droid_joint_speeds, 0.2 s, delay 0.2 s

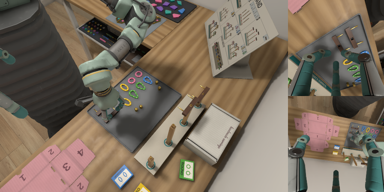R joints 106 10 -84 92 -116 122 132, 452 22 436, 0 0 -100, 0 100 0, 142, tips 0 -82 147, 71 41 147, -71 41 147. L joints 42 42 -64 113 94 -115 118, 403 212 78, -1 -1 -100, -94 -33 1, 31, tips 0 24 146, 20 -12 146, -20 -12 147. Torso joints 495. Base. Camera 742 191 690, -46 23 -86, 50 87 -3

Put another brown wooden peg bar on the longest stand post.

[0.00, 0.00, 0.00, 0.00, 0.00, 0.00, 0.00, 0.00, 0.000, 0.000, 0.000, 0.000, 0.000, 0.000, 0.000, 0.000, 0.000, -0.01, 0.01, 0.00, 0.00, -0.01, 0.01, -0.01, 0.78, 0.000, 0.000, 0.000, 0.000, 0.000, 0.000, 0.000, 0.000, 0.000, 0.000, 0.000, 0.000, 0.00]
